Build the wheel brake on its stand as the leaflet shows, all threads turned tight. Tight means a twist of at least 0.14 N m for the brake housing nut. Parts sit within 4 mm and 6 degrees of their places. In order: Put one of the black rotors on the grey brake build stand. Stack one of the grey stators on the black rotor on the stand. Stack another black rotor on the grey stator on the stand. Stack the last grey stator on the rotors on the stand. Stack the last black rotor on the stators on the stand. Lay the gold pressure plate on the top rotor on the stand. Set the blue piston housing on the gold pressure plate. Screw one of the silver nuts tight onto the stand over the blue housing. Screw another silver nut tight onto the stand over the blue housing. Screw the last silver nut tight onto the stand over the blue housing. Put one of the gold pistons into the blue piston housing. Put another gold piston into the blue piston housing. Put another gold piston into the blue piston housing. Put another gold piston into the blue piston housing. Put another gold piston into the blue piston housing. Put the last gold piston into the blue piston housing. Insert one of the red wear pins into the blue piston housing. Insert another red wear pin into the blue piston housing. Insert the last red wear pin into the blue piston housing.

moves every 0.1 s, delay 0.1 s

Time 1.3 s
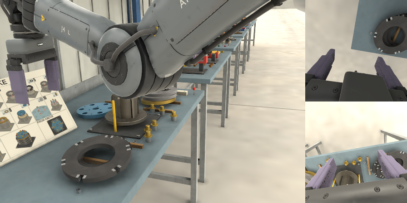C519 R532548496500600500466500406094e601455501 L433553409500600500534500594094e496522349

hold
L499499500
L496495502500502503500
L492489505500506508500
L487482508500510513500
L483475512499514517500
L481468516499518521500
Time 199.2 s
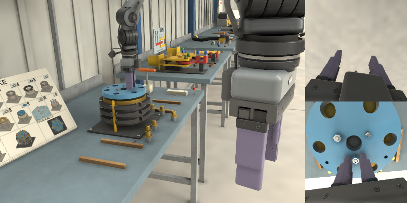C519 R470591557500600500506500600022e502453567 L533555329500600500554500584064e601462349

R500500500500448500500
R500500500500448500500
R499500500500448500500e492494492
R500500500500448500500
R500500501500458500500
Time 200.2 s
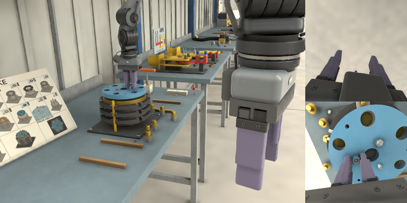C519 R470591557500600500405500533022e495450561 L533555329500600500554500584064e601463349

R500500500500500500500
hold
hold
hold
R500500500500510500494
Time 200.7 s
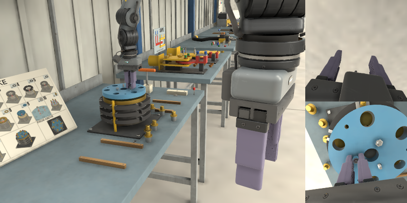C519 R470591557500600500406500533014e495450561 L533555329500600500554500584064e601463349

R500500500500531500500e507503507
R500500500500547500500
R500500500500552500500
R500500500500552500500e511506510
R500500500500552500500
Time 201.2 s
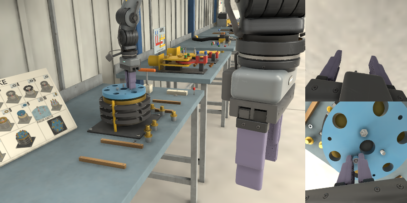C519 R470591557500600500451500587014e498452564 L533555329500600500554500584064e601463349

R500500501500552500500
R500500501500552500500e511507510
R500500501500552500500
R500500501500552500500
R500500501500553500500e512509509
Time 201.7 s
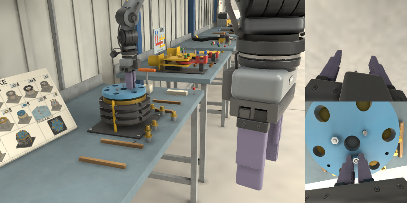C519 R470591557500600500556500583014e505456570 L533555329500600500554500584064e601462349

R500500501500553500500
R500500501500552500500
R500500501500552500500e513511509
R500500501500552501500
R500500502500552500500
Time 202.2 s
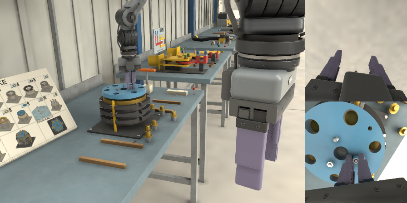C519 R470591556500600500600500507014e511461574 L533555329500600500554500584064e601463349

R501500502500552500500e512513507
R501500502501552500500
R501500501501552500500e511514506
R501500501500552500500
R501500501500552500500e513515506
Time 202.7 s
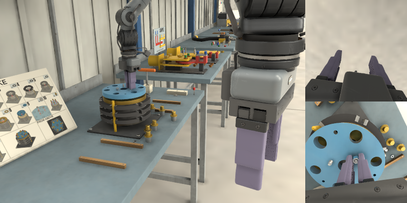C519 R470591557500600500551500414014e519470578 L533555329500600500554500584064e601463349

R501500501500552500500
R501500501500552500500
R502500501500552500500e511516504
R502500501500552500500
R502500501500552500500
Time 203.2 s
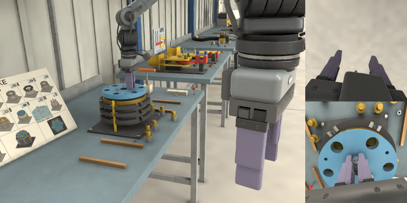C519 R470591557499600500464500407014e524477580 L533555329500600500554500584064e601463349

R502500501500542499500e509514502
R501500500500521499500
hold
R501500500500500500500
hold
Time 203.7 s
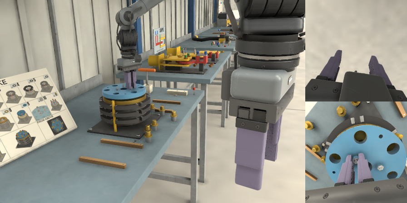C519 R470591557500600500424500435014e527482580 L533555329500600500554500584064e601463349

hold
R501500500500500500510
R501500500500500500508
hold
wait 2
R500500500
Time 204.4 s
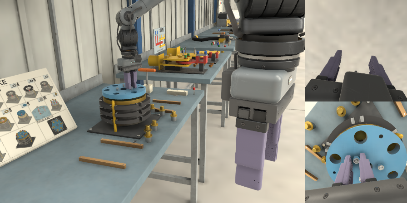C519 R470591557500600501424500435022e528482580 L533555329500600500554500584064e601463349

R499500500500489500500
R500500500500468500500
R500500500500453500500
R500500500500448500500e489485497
R500499500500448499500
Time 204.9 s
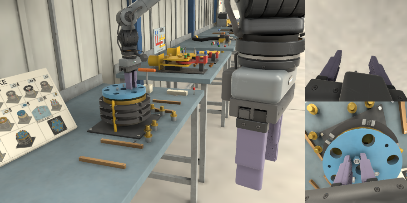C519 R470592557500600500466500406022e524476580 L533555329500600500554500584064e601463349

R500499500500448500500e489485496
R499500500500448500500
R500501500500448500500e489487495
R500500499500448500500
R500499500500448500500
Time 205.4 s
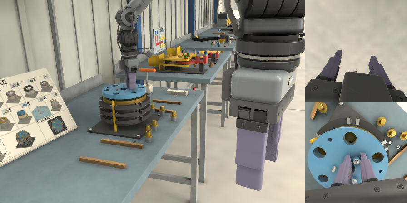C519 R470592557500600500553500415022e519469578 L533555329500600500554500584064e601463349

R499499500500448500500e489486494
R500500500500448500500
R500500500500447500500e490490494
R500500500500448500500
R500500500500448500500
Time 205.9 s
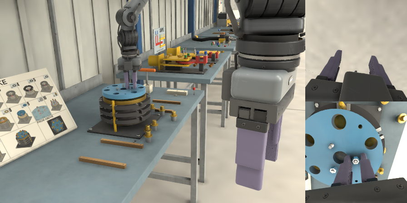C519 R470591557500600500600500500022e512462575 L533555329500600500554500584064e601463349

R500500500500448500500e489490492
R499500500500448500500
R500500500500448500500
R500500500500448500500e490492492
R500500500500448500500
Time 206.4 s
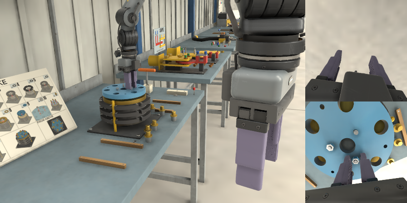C519 R470591557500600500553500584022e505456570 L533555329500600500554500584064e601463349

R500500500500448500500e491493492
R500500500500448500500
R500500500500448500500
R500500500500447500500e491495492
R500500500500447500500
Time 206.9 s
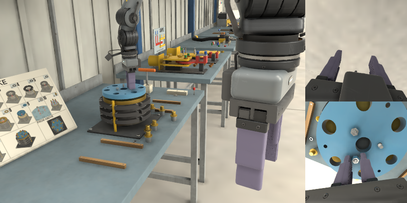C519 R470592557500600500448500586022e498452564 L533555329500600500554500584064e601462349

R500499500500448500500
R500500500500458500500e494497494
R500500500500479500500
hold
hold
